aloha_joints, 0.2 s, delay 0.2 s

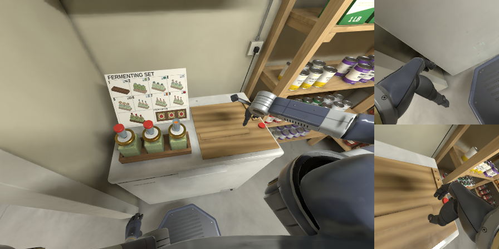R joints 79 90 -107 105 47 -66 85, 459 -429 962, 0 0 -100, 71 -70 0, 52, tips 15 13 124, 24 80 125, 6 81 126, -10 40 66, -21 39 59. L joints 87 -21 6 52 56 -50 -138, 171 236 521, 0 0 -100, -100 1 0, 96, tips 15 12 123, 21 -106 124, 4 -106 125, -13 -107 122, -28 -104 102. Torso joints 627. Base. Head -14 52. Camera 105 -21 1482, 60 -15 -79, -25 -97 0
[1.514, -0.372, 0.113, 0.905, 0.985, -0.868, -2.416, 1.00, 0.015, 0.012, 0.123, 0.021, -0.106, 0.124, 0.004, -0.106, 0.125, -0.013, -0.107, 0.122, -0.028, -0.104, 0.102, 1.377, 1.563, -1.863, 1.835, 0.814, -1.158, 1.487, 0.54, 0.015, 0.013, 0.124, 0.024, 0.080, 0.125, 0.006, 0.081, 0.126, -0.010, 0.040, 0.066, -0.021, 0.039, 0.059, 0.627, 0.000, 0.000, 0.000, -0.250, 0.902]

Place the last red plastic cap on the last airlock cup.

[1.516, -0.363, 0.114, 0.886, 0.990, -0.863, -2.427, 1.00, 0.015, 0.012, 0.123, 0.021, -0.106, 0.124, 0.004, -0.106, 0.125, -0.013, -0.107, 0.122, -0.028, -0.104, 0.102, 1.432, 1.481, -1.923, 1.581, 0.786, -1.016, 1.413, 0.54, 0.015, 0.013, 0.124, 0.024, 0.080, 0.125, 0.006, 0.081, 0.125, -0.010, 0.040, 0.067, -0.021, 0.039, 0.059, 0.630, 0.000, 0.000, 0.000, -0.248, 0.900]
